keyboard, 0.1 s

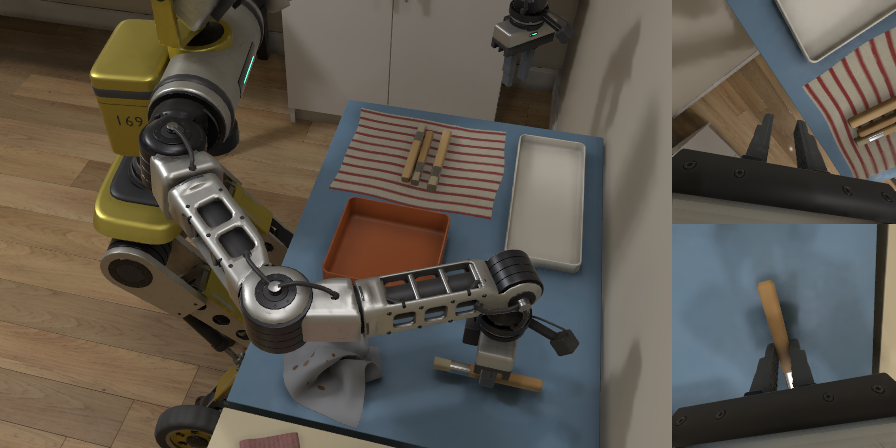R 210 907 561, 0 100 0, -27 0 -96, 15. L 341 833 1180, 0 100 0, -87 0 -49, 27. Base. Camera 939, -1 73 69, 100 1 0

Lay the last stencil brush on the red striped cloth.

R> r17 w9 e2 x15
